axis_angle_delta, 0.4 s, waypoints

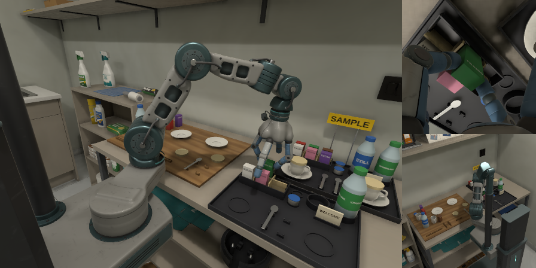R 493 -234 957, -2 3 -100, 1 -100 -3, 34, tips 0 -27 157, 108 0 150, 0 25 157, -107 0 150. Base. Camera -156 -414 1319, 74 55 -39, 60 -80 3

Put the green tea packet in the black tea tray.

position: 0.0 0.0 -1.8; rotation: -0.71 -0.68 0.18 0.1; gripper: 1.9; thumb: 0.0 0.4 -0.1; index: 0.0 0.0 0.0; middle: 0.0 -0.6 -0.3; ring: 0.0 0.0 0.0
base: 0.0 0.0 0.0
